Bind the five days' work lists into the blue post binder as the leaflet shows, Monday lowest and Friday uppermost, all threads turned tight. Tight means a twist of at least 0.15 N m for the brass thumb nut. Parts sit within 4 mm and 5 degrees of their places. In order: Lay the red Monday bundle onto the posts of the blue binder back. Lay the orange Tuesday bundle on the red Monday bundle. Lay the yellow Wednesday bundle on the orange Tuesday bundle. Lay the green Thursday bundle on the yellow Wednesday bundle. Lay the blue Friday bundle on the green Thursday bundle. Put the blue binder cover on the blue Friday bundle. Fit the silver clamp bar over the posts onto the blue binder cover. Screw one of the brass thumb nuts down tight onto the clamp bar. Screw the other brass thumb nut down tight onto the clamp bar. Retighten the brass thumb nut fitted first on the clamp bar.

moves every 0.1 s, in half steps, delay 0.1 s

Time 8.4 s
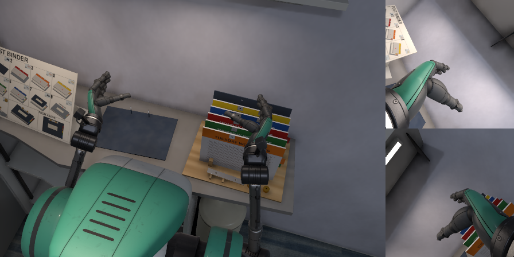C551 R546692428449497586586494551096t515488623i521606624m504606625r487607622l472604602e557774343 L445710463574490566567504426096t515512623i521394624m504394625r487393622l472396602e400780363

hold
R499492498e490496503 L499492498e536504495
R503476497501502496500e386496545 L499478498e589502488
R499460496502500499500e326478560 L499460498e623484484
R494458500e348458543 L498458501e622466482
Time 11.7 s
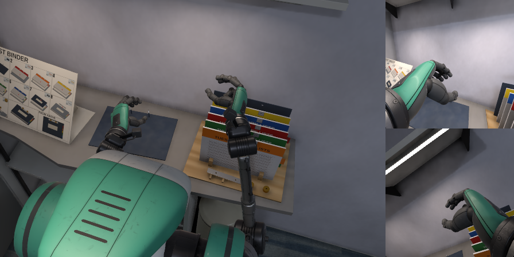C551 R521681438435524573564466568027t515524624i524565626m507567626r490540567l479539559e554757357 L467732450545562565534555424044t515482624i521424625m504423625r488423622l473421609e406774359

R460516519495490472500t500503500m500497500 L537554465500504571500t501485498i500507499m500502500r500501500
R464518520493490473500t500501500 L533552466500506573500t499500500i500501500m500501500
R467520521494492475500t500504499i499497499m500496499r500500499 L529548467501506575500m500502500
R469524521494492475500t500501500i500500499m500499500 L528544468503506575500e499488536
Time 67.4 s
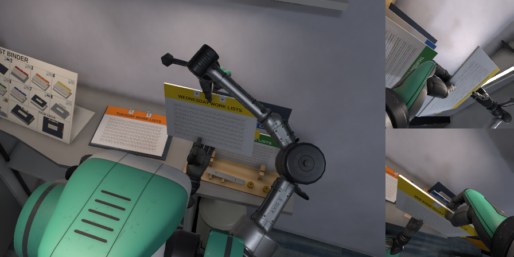C551 R519690434509599490532507594000t514540624i522553625m505553624r489543556l478542550e568671365 L515735430516402513477483404000t516462624i521447626m504449624r487452622l473451609e430746400

R499498498t500519492i499490496m500492496
Rt499500500i500499500m500499500
Rt500499500i500501500m500501500
Rt500499500i499502500m500502500
Rt500500499i499502499m500503499
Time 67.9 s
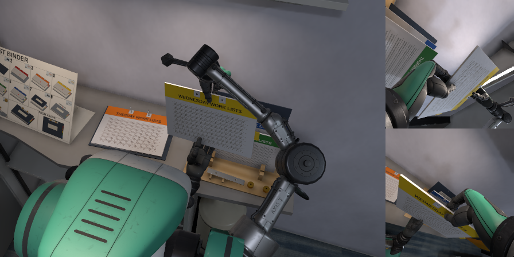C551 R519690434509599490532507594002t514537624i522555626m506554625r489543556l478542550e568671365 L515735430516402513477483404000t516462624i521447626m504449624r487452622l473451609e430746400

Rt500499500i500502500m500503500
Rt500493500i501507500m500507501r500499504l501498502
Rt501494500l501498505
Ri501505500m500505500r500498507l500499504
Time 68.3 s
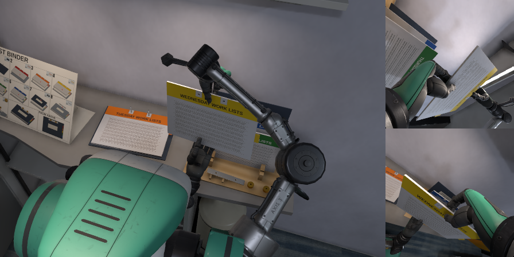C551 R519690434510599490532507594012t514533624i522560625m506560625r490542558l478540552e568671365 L515735430516402513477483404000t517462624i521447626m504450624r487453621l473451609e430746400

Ri501502500r500499504l500499506 Lt503465481i497526487m500506497
Rm501501500r500500503
Rr500500502l501500504
R498496501r500500502 L499500498
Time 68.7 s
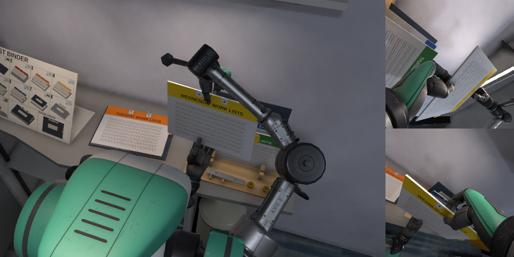C551 R519690434510599490532507594018t515531624i523563625m506563625r490541563l478539558e568671365 L515735430516402513477483404000t517462624i521447626m504450624r487453621l473451609e430746400

R498492501t500500501r500500502 L497506499
R498484501 L488514502496500501500
R498478501r500499501 L471520509492500502500
R497478503 L446524522485500505500e446496509
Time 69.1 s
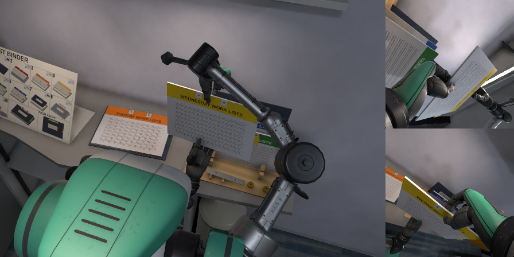C551 R519688434510599489532507594018t515530625i523563625m507563625r490541565l479539560e567670365 L515737430517402514477482404000t517462624i522447626m504450624r487453621l473451609e429747400

R497482503 L418526533477500505500t502465481r502505497e418490512
R496490501 L398526541473500507500e394482509
L385526547469500508500e380476501
R496502506501498502500 L382524551470498510500r500504498e378466493
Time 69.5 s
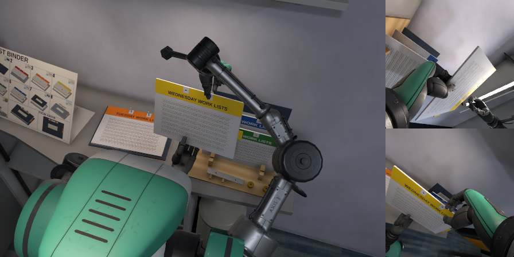C551 R519685435510599490532507594018t515530625i523563625m507563625r490540566l479539560e566669365 L497743437521407530479465409000t516462624i522447626m504450624r488453621l473451609e408744402

R494512514503496501500 L382524551470498510500e382460485
R486528534505494503500 L384522550469498508500e386454478
R477548554507492502500 L382522551467500509500e389448468
R469562573508488504500 L384524550468500510500e397442462
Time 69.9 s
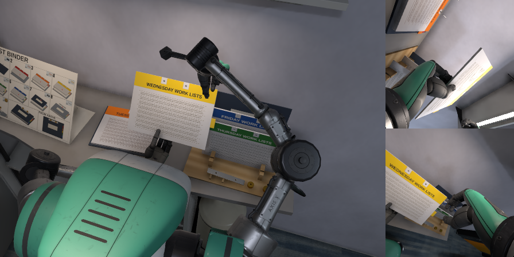C551 R516689440508599492529505596018t515530625i523563625m507563625r490540566l479539560e564672368 L474749448527418551483444419000t516462624i521447626m504450624r487453621l473451609e384735397

R463572588509486503500 L386526549468498510500
R460578591512484505500 L397530546463498510500
R463584588514482506500 L412536539459498511500
R467590582514482506500e481546527 L428542531454498515500
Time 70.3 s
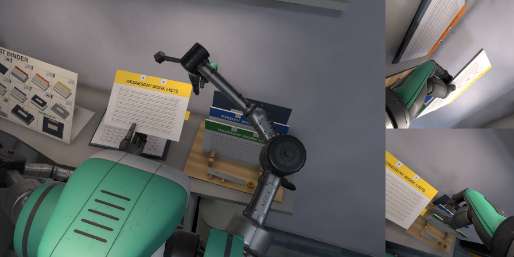C551 R509703457506600498519500598018t515530625i523563625m507563625r490540566l479539560e559680375 L452756458532436570488424436000t516462624i522447626m504450624r487453621l473451609e367724388

R471598574514482506500e485546524 L445550524450498516500
R474596563513482506500 L456552520449498517500
R480586548512484505500 L464548518452500515500
R488564533509488503500 L471538514462500512500
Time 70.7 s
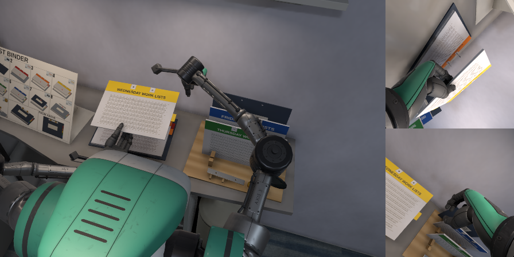C551 R503720470502600506508494599018t515530625i523563625m507563625r490540566l479539560e556687379 L442766463536463585497408461000t516462624i522447626m504450624r487453621l473451609e362718383

R493538517507494502500 L480526511473500507500
R496518508505498503500 L489514506486498502500t501464481r502505498
hold
L500498500500500500500
